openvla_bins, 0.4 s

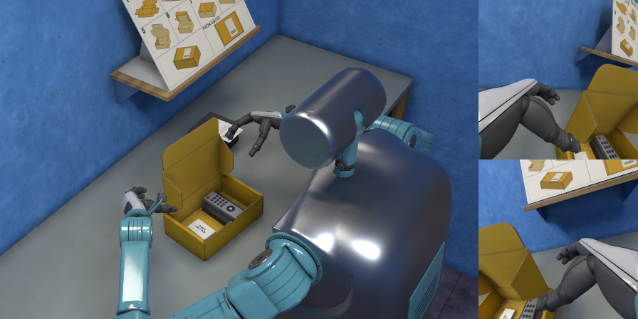R 6 -46 1768, -65 76 -3, -62 -51 59, 84, tips 15 -3 124, 22 96 125, 4 96 125. L -207 103 1591, 49 -3 87, 81 38 -45, 86, tips 15 5 125, 21 -96 126, 4 -96 125. Base. Camera 2138, -1 -76 -65

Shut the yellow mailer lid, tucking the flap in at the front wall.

132 122 134 133 131 125 226 128 128 128 128 128 128 128 128 128 120 131 124 123 126 131 224 128 127 128 128 128 128 128 128 128 128 128 128
